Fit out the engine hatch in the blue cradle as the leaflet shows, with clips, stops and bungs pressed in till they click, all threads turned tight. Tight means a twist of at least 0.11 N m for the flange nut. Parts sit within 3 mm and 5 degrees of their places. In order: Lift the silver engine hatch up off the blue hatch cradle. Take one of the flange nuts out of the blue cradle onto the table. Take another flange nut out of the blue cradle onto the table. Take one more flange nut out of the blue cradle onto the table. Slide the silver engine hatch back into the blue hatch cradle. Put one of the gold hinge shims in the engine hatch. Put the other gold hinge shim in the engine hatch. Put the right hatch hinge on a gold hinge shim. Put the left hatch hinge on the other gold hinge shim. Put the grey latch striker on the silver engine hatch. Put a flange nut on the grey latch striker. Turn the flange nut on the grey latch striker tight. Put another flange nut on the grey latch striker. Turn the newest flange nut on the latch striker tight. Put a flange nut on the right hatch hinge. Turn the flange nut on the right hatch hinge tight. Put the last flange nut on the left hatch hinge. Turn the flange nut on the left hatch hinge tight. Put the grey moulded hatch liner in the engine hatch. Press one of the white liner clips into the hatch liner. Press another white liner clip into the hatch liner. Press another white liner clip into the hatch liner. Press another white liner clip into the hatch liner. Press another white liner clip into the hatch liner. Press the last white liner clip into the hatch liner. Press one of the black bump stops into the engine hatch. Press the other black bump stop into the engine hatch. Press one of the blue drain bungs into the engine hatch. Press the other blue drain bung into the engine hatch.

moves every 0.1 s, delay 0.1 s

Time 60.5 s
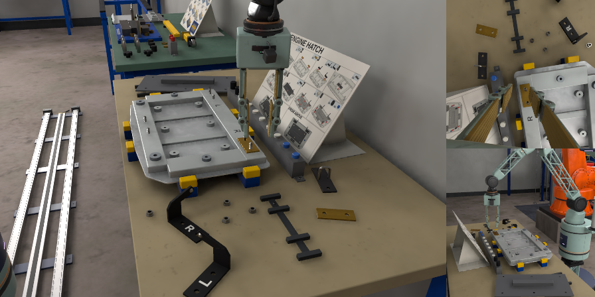C528 R525606474500600500400500508050e434448451

R532512462500541500500
R532515462499541499500
R531518462499540499500
R531518463499540499500
R532519462499540499500
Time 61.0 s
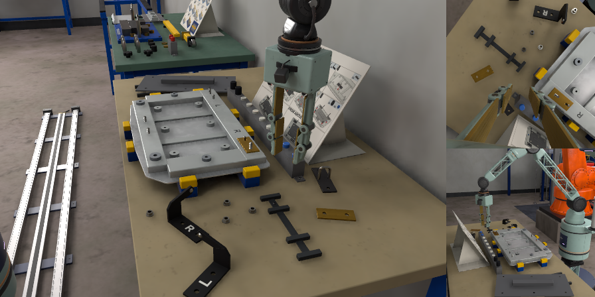C528 R542613453499600501436498577050e449459439

R532519463499540499500
R531519463498539498500
R530518463498538498500
R528517466499532498500
R526515469499523498500
